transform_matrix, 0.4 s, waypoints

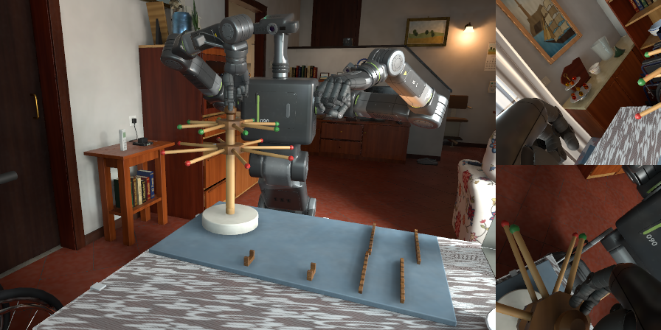R 421 -64 383, 24 9 -97, -91 -33 -26, 41, tips 15 19 125, 24 75 125, 7 75 126, -10 40 66, -22 39 60. L 522 221 383, 30 -30 -91, -64 64 -42, 7, tips 17 -31 106, 18 -63 108, 7 -43 74, -10 -40 66, -21 -39 60. Base. Camera 1423 279 476, -93 -27 -24, -28 96 1
right matrix: 0.340 -0.908 0.245 0.421 -0.940 -0.329 0.088 -0.064 0.001 -0.260 -0.966 0.383; gripper: 0.041; thumb: 0.015 0.019 0.125; index: 0.024 0.075 0.125; middle: 0.007 0.075 0.126; ring: -0.010 0.040 0.066; little: -0.022 0.039 0.060
left matrix: -0.704 -0.643 0.301 0.522 -0.710 0.638 -0.298 0.221 0.000 -0.424 -0.906 0.383; gripper: 0.007; thumb: 0.017 -0.031 0.106; index: 0.018 -0.063 0.108; middle: 0.007 -0.043 0.074; ring: -0.010 -0.040 0.066; little: -0.021 -0.039 0.060
base: 0.000 0.000 0.000

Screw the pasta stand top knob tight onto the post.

right matrix: 0.373 -0.896 0.243 0.422 -0.928 -0.360 0.097 -0.064 0.001 -0.262 -0.965 0.383; gripper: 0.042; index: 0.024 0.075 0.126; middle: 0.006 0.075 0.126; ring: -0.010 0.040 0.065; little: -0.021 0.039 0.059
left matrix: -0.704 -0.644 0.301 0.522 -0.710 0.638 -0.298 0.220 0.000 -0.423 -0.906 0.383; index: 0.018 -0.062 0.108; middle: 0.006 -0.043 0.074; little: -0.021 -0.039 0.059
